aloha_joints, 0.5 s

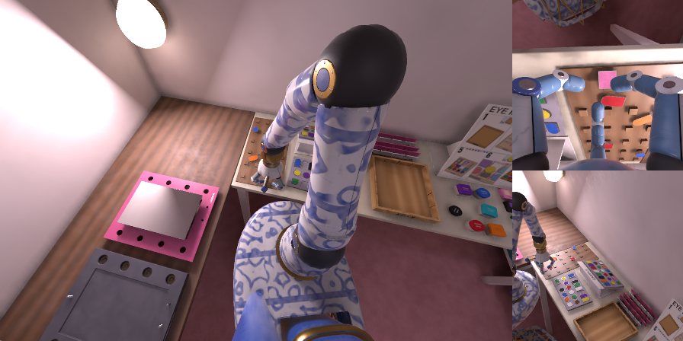R joints 1 19 15 142 -16 19 -11, 335 64 36, 1 -1 -100, 77 64 0, 36, tips 0 -26 133, 23 13 133, -22 13 132. Torso joints 474. Base. Camera 5 145 720, 49 -4 -87, -9 -100 0
[0.010, 0.332, 0.262, 2.487, -0.282, 0.340, -0.187, 0.26, 0.000, -0.026, 0.133, 0.023, 0.013, 0.133, -0.022, 0.013, 0.132, 0.474, 0.000, 0.000, 0.000]

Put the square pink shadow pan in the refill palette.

[-0.016, 0.343, 0.295, 2.465, -0.274, 0.359, -0.192, 0.26, 0.000, -0.026, 0.133, 0.023, 0.013, 0.132, -0.022, 0.013, 0.132, 0.474, 0.000, 0.000, 0.001]
